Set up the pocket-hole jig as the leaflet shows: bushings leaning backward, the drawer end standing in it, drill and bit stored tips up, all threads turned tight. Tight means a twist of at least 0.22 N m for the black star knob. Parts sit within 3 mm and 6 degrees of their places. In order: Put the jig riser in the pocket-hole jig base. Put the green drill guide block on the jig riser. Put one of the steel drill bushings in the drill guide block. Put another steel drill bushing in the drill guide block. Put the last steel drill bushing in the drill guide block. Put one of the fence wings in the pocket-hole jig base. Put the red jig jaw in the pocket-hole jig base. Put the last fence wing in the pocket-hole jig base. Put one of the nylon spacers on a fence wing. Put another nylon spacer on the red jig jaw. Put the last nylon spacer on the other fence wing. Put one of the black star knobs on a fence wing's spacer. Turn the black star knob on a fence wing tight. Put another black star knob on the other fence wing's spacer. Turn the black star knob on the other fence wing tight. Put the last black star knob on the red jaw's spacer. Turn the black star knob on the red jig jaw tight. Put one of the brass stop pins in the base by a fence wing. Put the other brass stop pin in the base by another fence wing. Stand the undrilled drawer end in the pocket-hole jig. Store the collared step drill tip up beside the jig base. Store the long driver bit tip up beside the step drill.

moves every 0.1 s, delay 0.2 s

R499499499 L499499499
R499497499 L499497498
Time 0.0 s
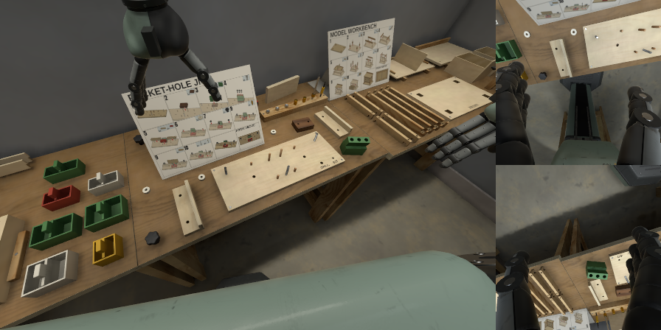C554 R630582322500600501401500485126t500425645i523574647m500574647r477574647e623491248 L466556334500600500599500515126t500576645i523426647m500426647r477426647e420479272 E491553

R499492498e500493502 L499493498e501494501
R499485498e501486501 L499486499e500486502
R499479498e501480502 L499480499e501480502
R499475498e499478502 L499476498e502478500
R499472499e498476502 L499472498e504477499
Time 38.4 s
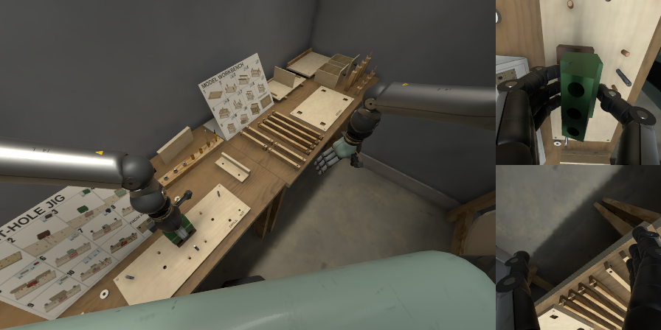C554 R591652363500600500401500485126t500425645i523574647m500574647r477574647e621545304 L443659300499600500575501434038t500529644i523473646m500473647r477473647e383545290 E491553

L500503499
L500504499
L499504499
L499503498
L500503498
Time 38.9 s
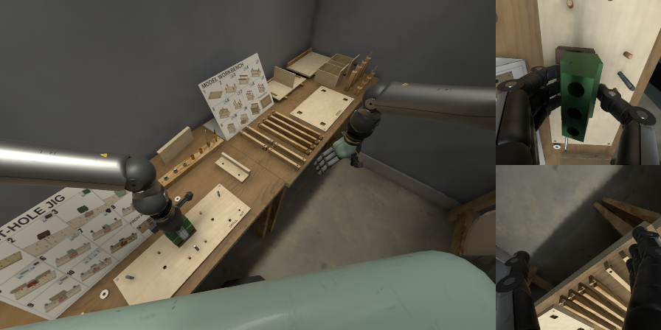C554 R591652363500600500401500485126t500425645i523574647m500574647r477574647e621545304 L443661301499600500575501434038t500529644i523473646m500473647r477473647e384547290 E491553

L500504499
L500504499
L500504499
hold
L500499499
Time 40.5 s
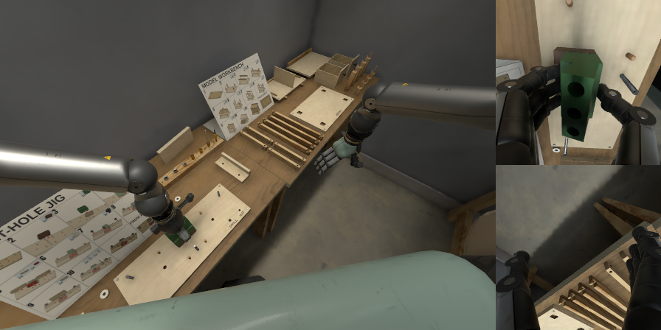C554 R591652363500600500401500485126t500425645i523574647m500574647r477574647e621545304 L443663301499600500575501434041t500531645i523471647m500471647r477472647e384549291 E491553

Lt500504500i500496500m500496500r500496500
Lt500506500i500495500m500494500r500494500
Li500496500m500496500r500495500
Lt500502500r500497500
Lr500499500
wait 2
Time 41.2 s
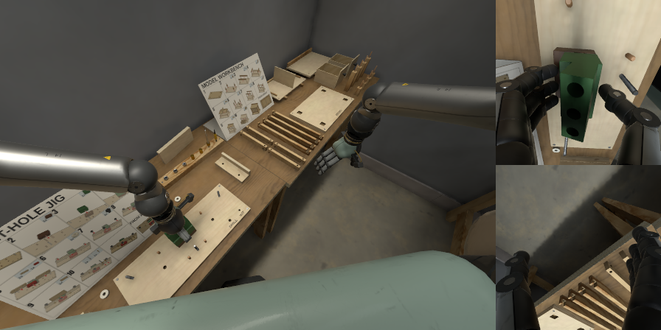C554 R591652363500600500401500485126t500425645i523574647m500574647r477574647e621545304 L443664301499600500575501434052t500536645i523466647m500466647r477466647e384549291 E491553

hold
L499496499
L499487499
L499477499
L500468498
L500466498500500501500
L499471499
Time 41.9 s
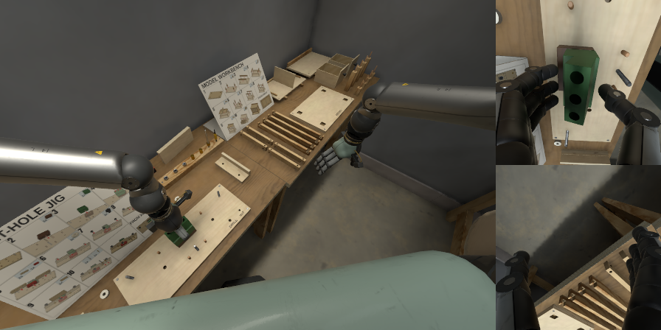C554 R591652363500600500401500485126t500425645i523574647m500574647r477574647e621545304 L443656301499600500575501434051t500536645i523466647m500466647r477466647e383545289 E491553

L499479499
L500489499
L499497499500500500500
hold
hold
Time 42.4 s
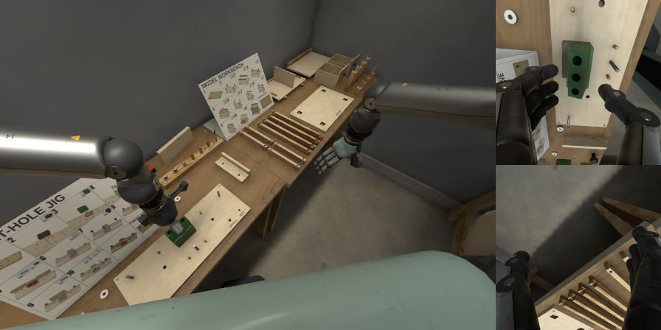C554 R591652363500600500401500485126t500425645i523574647m500574647r477574647e621545304 L443645301498600500575501434051t500536645i523466647m500466647r477466647e382537287 E491553

hold
hold
L500500499
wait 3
Lt500504502i500492501m500496501r500493501
L500499499t500512504i500474502m500484503r500474502
Lt500529503i500448493m500471502r500448493
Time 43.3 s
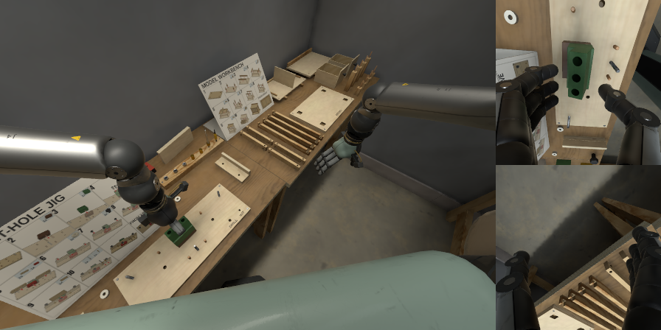C554 R591652363500600500401500485126t500425645i523574647m500574647r477574647e621545304 L443645301498600500575501434051t500536645i523466647m500466647r477466647e382537287 E491553

Lt500533500i500447487m500467499r500447487
Lt500529497i500456481m500473497r500456481
Li500479488r500480489
Lt500510497i500490493r500490493
Li500495496r500494495
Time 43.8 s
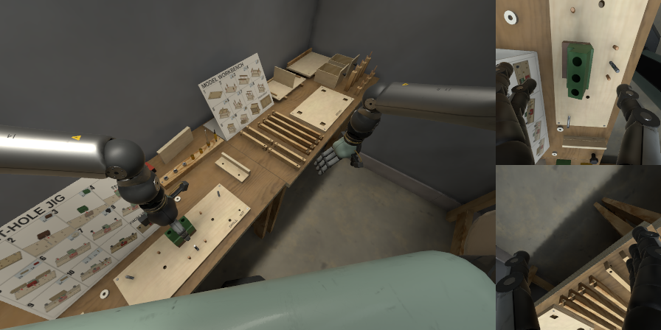C554 R591652363500600500401500485126t500425645i523574647m500574647r477574647e621545304 L443645301498600500575501434115t500566648i523410638m500433648r477410638e382537288 E491553

Lt500501499i500495496m500501500
L500496504t500497500m500504500
L500491510500499500500t500493500m500508500
L501493516500496500500t500490499m500510499
L502498520500492499500t500490499m500510499e508497506
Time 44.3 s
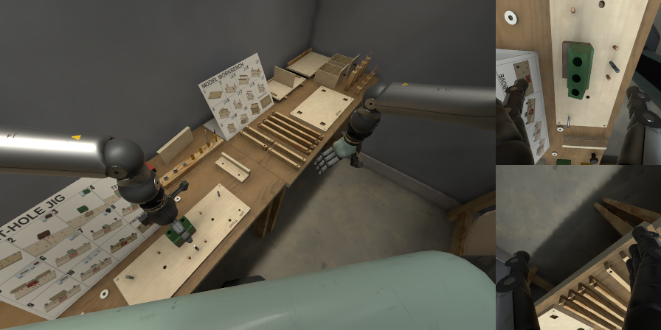C554 R591652363500600500401500485126t500425645i523574647m500574647r477574647e621545304 L443645302498600500575501434126t500573645i523398629m500428647r477398630e382537288 E491553

L501502522500490499500t500491499m500510499
L501503522501490500500t500493500m500510500
L501503522501490500500t500494500m500511500
L501502522500490500500t500494500m500512500
L500503521500490500500t500493500m500512497
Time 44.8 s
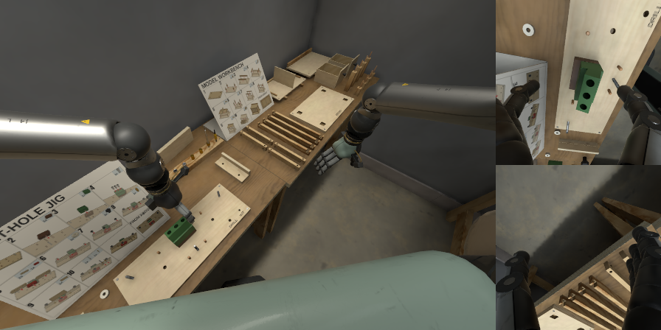C554 R591652363500600500401500485126t500425645i523574647m500574647r477574647e621545304 L444644313499600500584501445099t500560645i523397629m500443646r477398629e385536290 E491553

L500504521501490500500t500492500m500512493
L499504521501490499500t500492500m500512489
L498504521500490499500t500491499m500511487
L496505521500490500500t500491496m500510490
L495506521501490500500t500491493m500510495
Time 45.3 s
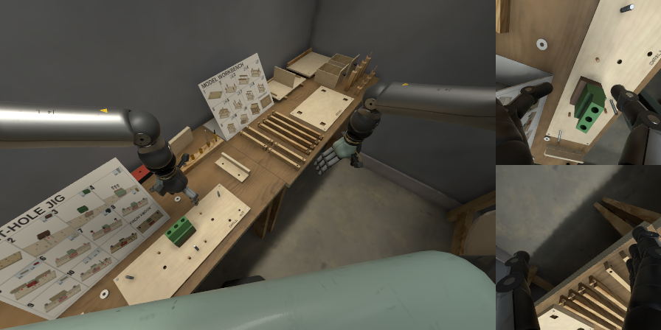C554 R591652363500600500401500485126t500425645i523574647m500574647r477574647e621545304 L444646325499600500593501462072t500552645i523397629m500462640r477398629e389538294 E491553

L494507520501490500500t500491490m500510498
L492507519501490500500t500491487m500506499
L491508518500490500500t500490489m500504499
L490509517500490499500t500491493m500502500
L488509516501490499500t500492497
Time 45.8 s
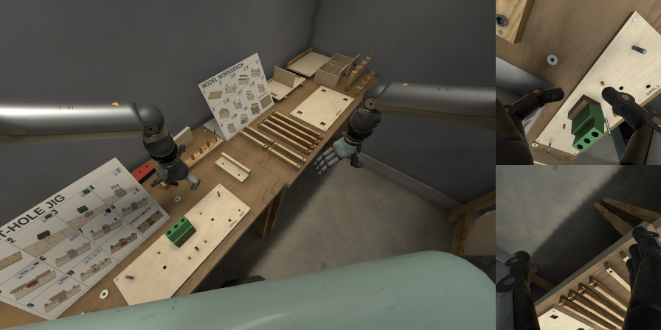C554 R591652362500600500401500485126t500425645i523574647m500574647r477574647e621545304 L441650337499600500598501481043t500537636i523397629m500477631r477398629e392542297 E491553

L485508515501490500500t500493500
L484507514501490500500t500494501
L484508513500490500500t500496500i500501501m500502499r500501501
L483508513500490500500t500500501i500500501m500500499r500499500
L482507513501490500500t500498500m500499500
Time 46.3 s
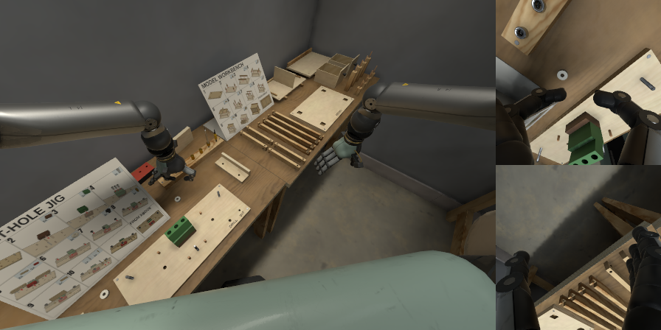C554 R591652362500600500401500485126t500425645i523574647m500574647r477574647e621545304 L435655347500600500600500500030t500526629i523397629m500478631r477398629e393546298 E491553

L481507511501490500500t500499499i500501501m500503499r500501501
L480506510500490500500t500499500i500501500m500500501r500501501
L480506510500490500500t500499500i500499499r500499499
L480506509500490500500i500497497r500499499
L479506509500492500500m500499500
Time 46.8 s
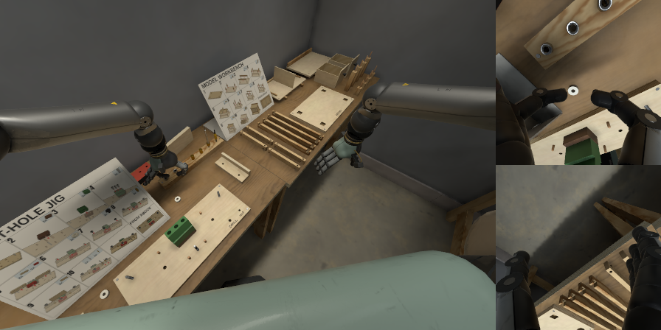C554 R591652362500600500401500485126t500425645i523574647m500574647r477574647e621545304 L425659354500600500598500519026t500524629i523399631m500480630r477399630e394550298 E491553

L479506510501494500500r500499499
L482510509501496500500
L487515506r500498498
L493511503
hold
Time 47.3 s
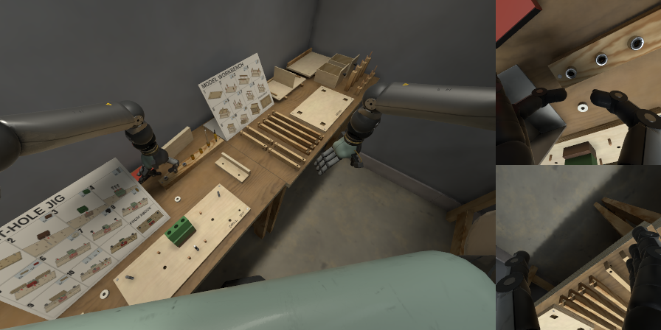C554 R591652362500600500401500485126t500425645i523574647m500574647r477574647e621545304 L414664360500600500595500532027t500524629i523400631m500479631r477399631e395554298 E491553

hold
hold
hold
L498506497
L497513495499500500500
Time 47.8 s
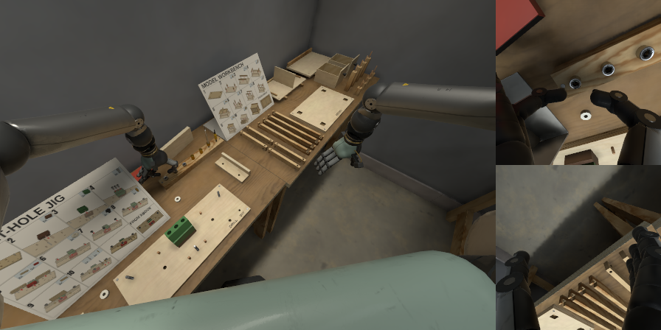C554 R591652362500600500401500485126t500425645i523574647m500574647r477574647e621545304 L413667361500600500595500532027t500524629i523400631m500479631r477399631e395556299 E491553

L498517496
L499515498
L499509498
hold
hold
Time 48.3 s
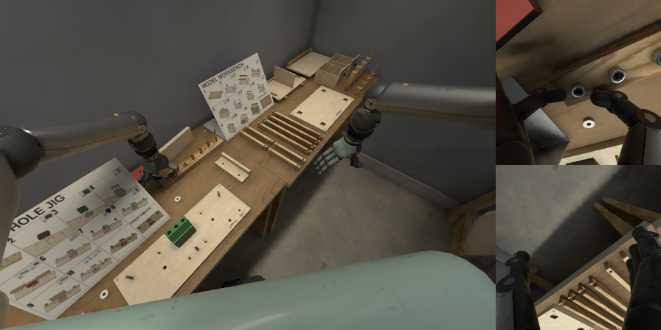C554 R591652362500600500401500485126t500425645i523574647m500574647r477574647e621545304 L412674360500600499595500533027t500524629i523400631m500479631r477399631e397560299 E491553

hold
hold
L500501499
L500502499
L500502498
L499501498
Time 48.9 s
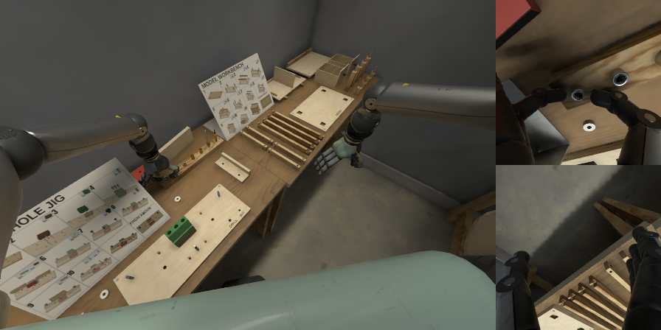C554 R591652362500600500401500485126t500425645i523574647m500574647r477574647e621545304 L412675360500600499595500532027t500524629i523400631m500479631r477399631e397561300 E491553

L499501498
L499502499
L499503499
L499499498
hold
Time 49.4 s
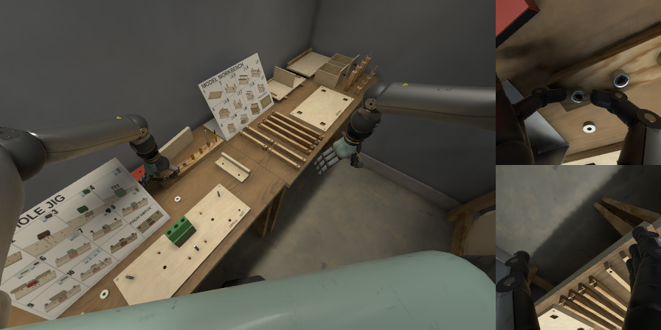C554 R591652362500600500401500485126t500425645i523574647m500574647r477574647e621545304 L412675360500600499595500532027t500523629i523400631m500479630r477399631e398561300 E491553

hold
L500499499
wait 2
Lt500497500i500498498m500503500r500498498
Lt500495500m500505500
hold
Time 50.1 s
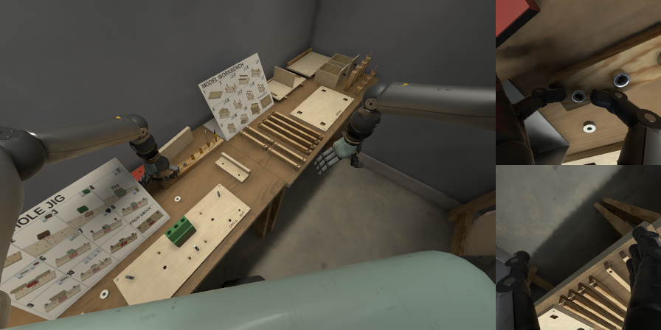C554 R591652362500600500401500485126t500425645i523574647m500574647r477574647e621545304 L412675360500600499595500532027t500523629i523400631m500479630r477399631e398561300 E491553

Lt500496500i500497497m500505500
Lt500497500m500505500
Lt500497500m500505500
Lt500499500m500500501
Lt500500499i500497498m500502499r500498498
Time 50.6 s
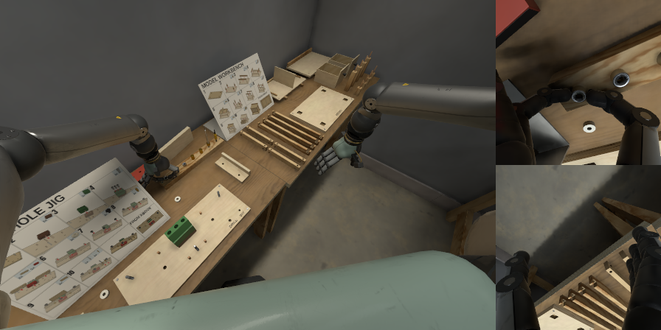C554 R591652362500600500401500485126t500425645i523574647m500574647r477574647e621545304 L412675360500600499595500532016t500518629i523401632m500485631r477400631e398561300 E491553

Lt500498498i500501500m500505497r500501501
L499501499i500505504r500505504
Lt500496498i500506505m500507497r500507506
L500500498i500506505r500507506
L500501498i500507505r500506504
Li500506504r500505503
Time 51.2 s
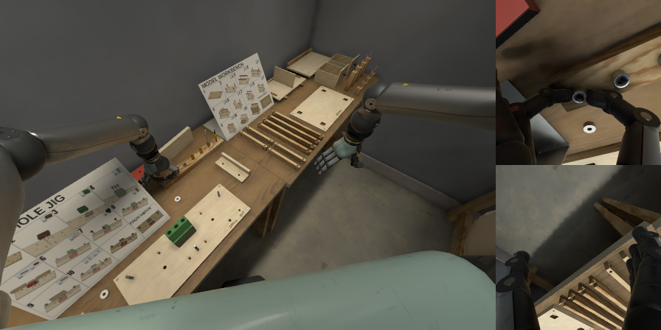C554 R591652362500600500401500485126t500425645i523574647m500574647r477574647e621545304 L412675360500600499595500532014t500518628i523403634m500486630r477404635e398561300 E491553

Li500505504r500504503
Li500506503r500506503
hold
Lt500497499i500503502r500502501
Li500505503r500504502
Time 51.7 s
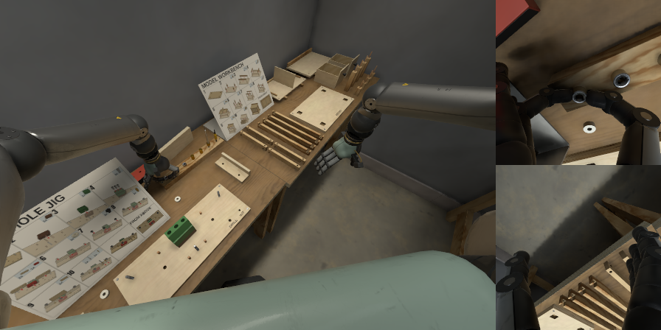C554 R591652362500600500401500485126t500425645i523574647m500574647r477574647e621545304 L412676360500600499595500533013t500518628i523412640m500487630r477412640e398562300 E491553

Li500505503r500505502
Li500502501r500504502
L500497499i500501500r500503501
L500491499r500503501
L499484499
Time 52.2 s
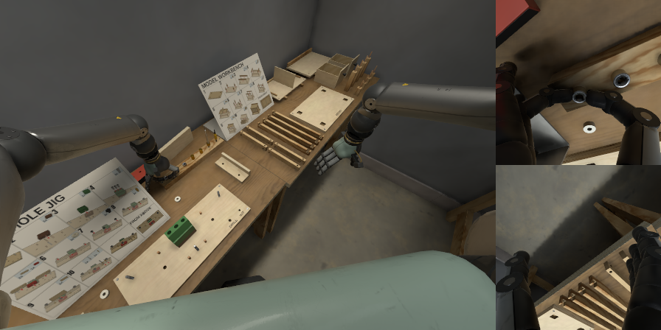C554 R591652362500600500401500485126t500425645i523574647m500574647r477574647e621545304 L412675360500600499595500532013t500518628i523418644m500487630r477419644e398561300 E491553

L499480498i500502501
L507477495499501500500
L521475488499504499500
L533476482498508498500
L540480479497512496500
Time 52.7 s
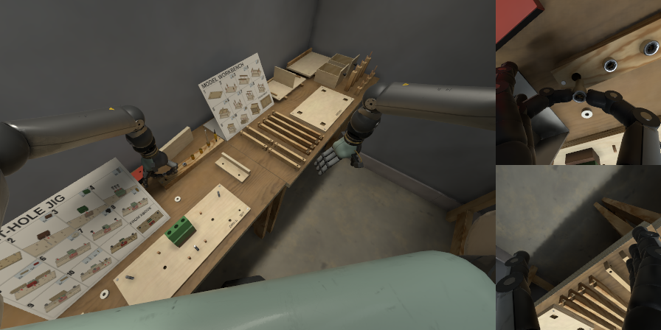C554 R591652362500600500401500485126t500425645i523574647m500574647r477574647e622545304 L415666359500600499595500531013t500518628i523420644m500487630r477423645e395556299 E491553

L542482476497515495500
L541482474497516495500
L537482470497516494500
L532483464497516493500
L521483459497515494500
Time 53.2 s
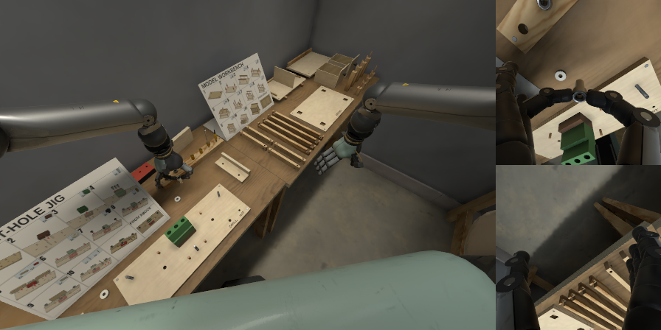C554 R591652362500600500401500485126t500425645i523574647m500574647r477574647e621545304 L436655346507600493600494506013t500518628i523420645m500487630r477423645e394549298 E491553

L509484454498516494500
L498487452498515493500
L489489450498515493500
L484489450498514494500e471492470
L482489451499509495500
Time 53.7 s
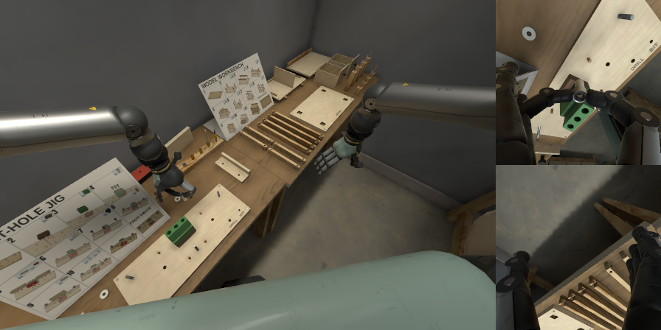C554 R591652362500600500401500485126t500425645i523574647m500574647r477574647e621545304 L444647323515598486596482478013t500518628i523420645m500487630r477423645e384545290 E491553

L484494456499505497500
L489502464
L494505477
L498503489
hold
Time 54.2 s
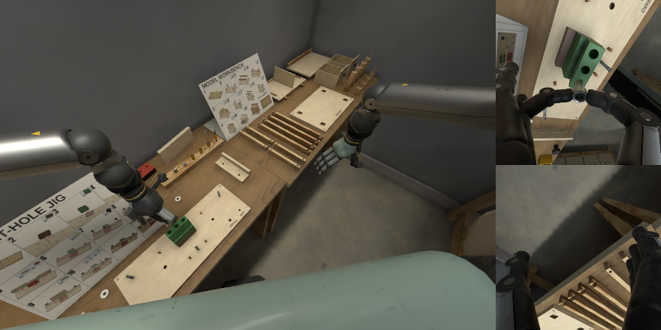C554 R591652363500600500401500485126t500425645i523574647m500574647r477574647e621545305 L437645300519597483591476466013t500518628i523420645m500487630r477423645e370544274 E491553

hold
hold
L500500498
L499502497
L499504497500500501500
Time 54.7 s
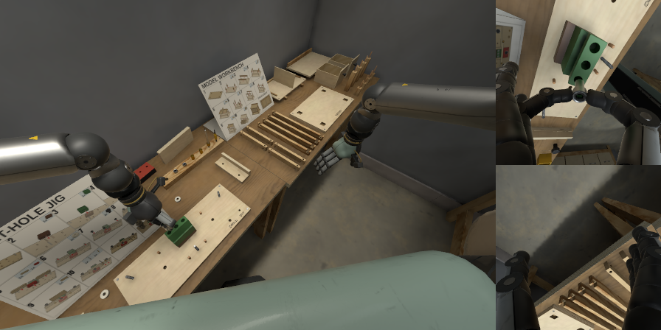C554 R591652363500600500401500485126t500425645i523574647m500574647r477574647e621545304 L436645299519597483591476466013t500518628i523420645m500487630r477423645e368544272 E491553

L500504497
L500504497
L500504497
L500504497
L500504497
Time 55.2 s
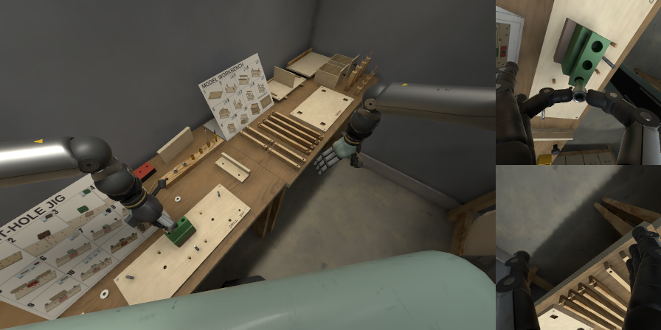C554 R591652363500600500401500485126t500425645i523574647m500574647r477574647e621545304 L436648298518597483591477466013t500518628i523420645m500487630r477423645e369545272 E491553

L500504498
L500504498
L501504498
L501504498
L501504498
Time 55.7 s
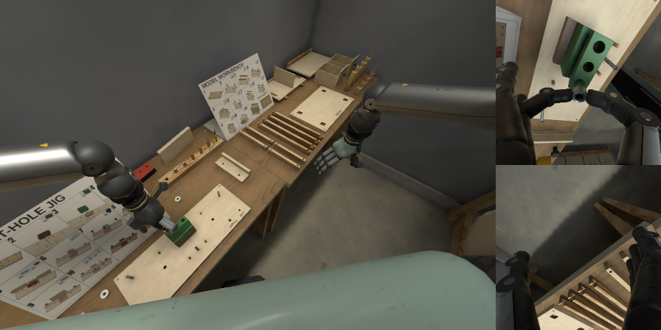C554 R591652363500600500401500485126t500425645i523574647m500574647r477574647e621545304 L436650297518597483591477466013t500518628i523420645m500487630r477423645e369547273 E491553

L500504498
L500504498
L501504498
L501504498
L501504498
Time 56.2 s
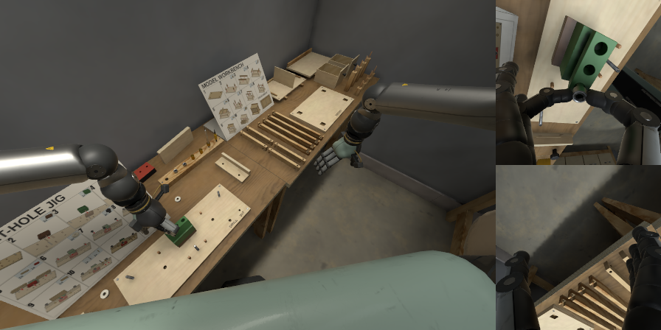C554 R591652363500600500401500485126t500425645i523574647m500574647r477574647e621545304 L437653296518597483591477466013t500518628i523420645m500487630r477423645e369548273 E491553

L501504498
L501504498
L500503498
L500499499
hold
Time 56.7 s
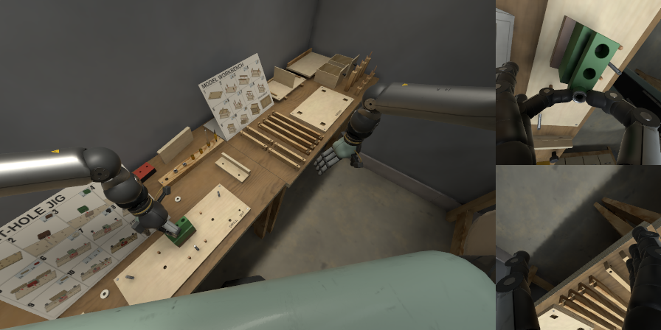C554 R591652363500600500401500485126t500425645i523574647m500574647r477574647e621545304 L438655296518597483591477466013t500518628i523420645m500487630r477423645e370550274 E491553

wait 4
Lt500498500i500501500m500504498
Lt500499500i500501500m500501500
Lt500501500i500499500m500499500
Li500499500
L499500499t500502500m500499500
Lm500499500
Lt500505500m500496500
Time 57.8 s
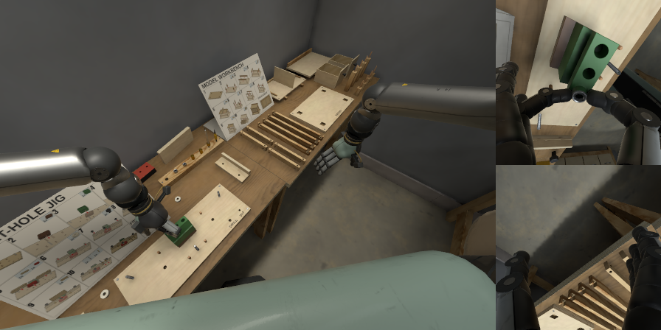C554 R591652363500600500401500485126t500425645i523574647m500574647r477574647e621545304 L437655296518597483591477466016t500519629i523420645m500485630r477423645e370549274 E491553

Lt500507501i500491495m500492500r500490495
Lt500507501i500484490r500486492
Lt500506501i500483489m500495500r500482490
Lt500501500i500486490m500499500r500484490
Lt500498500i500491493r500488491
Li500494495
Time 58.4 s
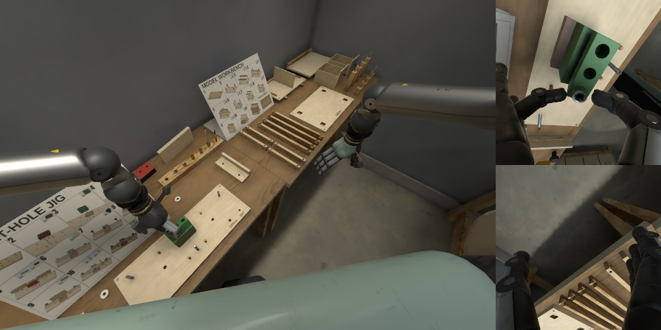C554 R591652363500600500401500485126t500425645i523574647m500574647r477574647e621545304 L437655296518597483591477466030t500526629i523408637m500478630r477410639e370549274 E491553

Lr500496496
Lr500496496
Lt500499500i500499499r500496496
L500496501
L499487507
L501482516501499501500
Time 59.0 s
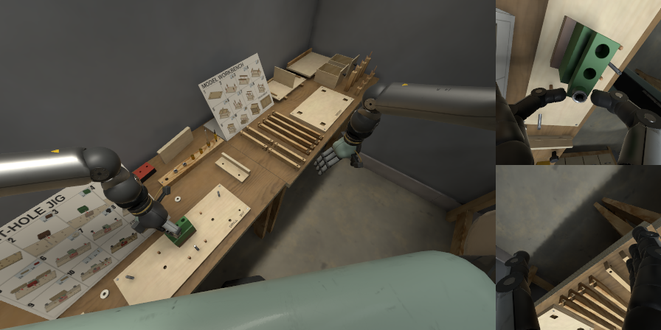C554 R591652363500600500401500485126t500425645i523574647m500574647r477574647e621545304 L437655296518597483591477466028t500524629i523398630m500478630r477402633e370550274 E491553

L508489530501497502500r500496496
L514497542501495503500
L516501547501493504500
L514501547502491504500
L510502546502490505500r500496496
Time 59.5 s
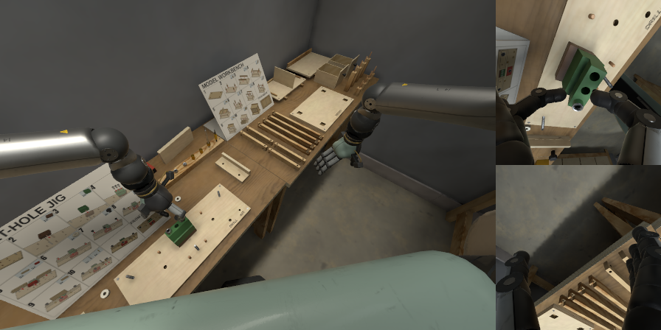C554 R591652363500600500401500485126t500425645i523574647m500574647r477574647e621545305 L441650312516598485594480471027t500523629i523398629m500478630r477402633e379547286 E491553

L505504546503490505500e530500526
L497507545503490505500e526502522
L488509545503490504500e522505517
L481512542503490504500r500496496e519508514
L475513539504490505500e517508512
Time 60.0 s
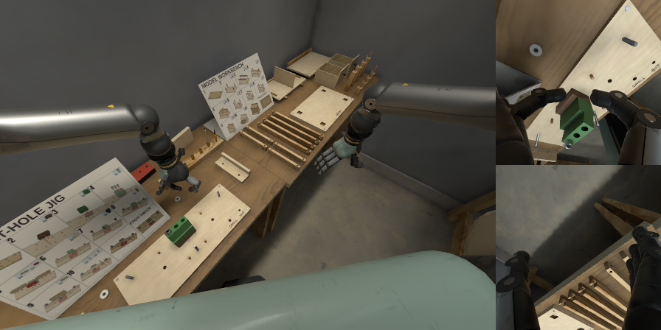C554 R591652362500600500401500485126t500425645i523574647m500574647r477574647e621545304 L444652336510599490599489487027t500523629i523398629m500478630r477403634e391547296 E491553

L472512538504490505500
L471512536504490504500
L469513535504490504500
L470513532504491504500r500496497
L478516523503494502500
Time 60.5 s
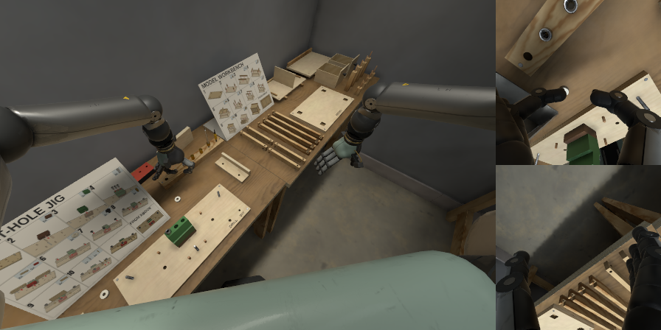C554 R591652362500600500401500485126t500425645i523574647m500574647r477574647e621545304 L431659358503600496600497506027t500523629i523398629m500478630r477403634e400552302 E491553

L486516515502497501500
L493509505501499501500r500496496
hold
Lr500496497
hold
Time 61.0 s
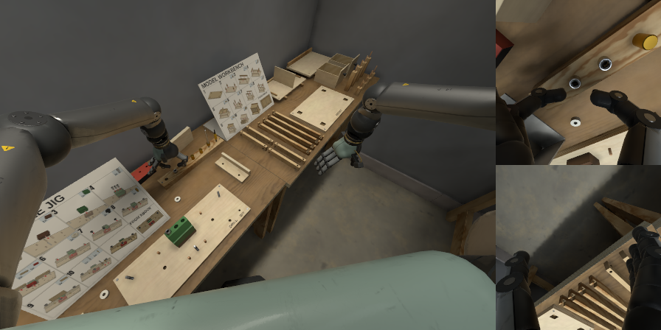C554 R591652362500600500401500485126t500425645i523574647m500574647r477574647e621545304 L421667370500600500599500516027t500523629i523398629m500478630r477400632e409558305 E491553

hold
L498506498
L496513496499500500500
L497517496
L499515498
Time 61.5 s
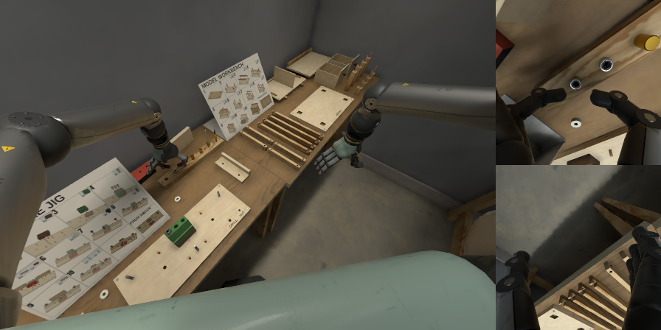C554 R591652362500600500401500485126t500425645i523574647m500574647r477574647e621545304 L421668370499600500599501516027t500523629i523398629m500478630r477397629e409559306 E491553

L499509498
L499502498
hold
hold
hold
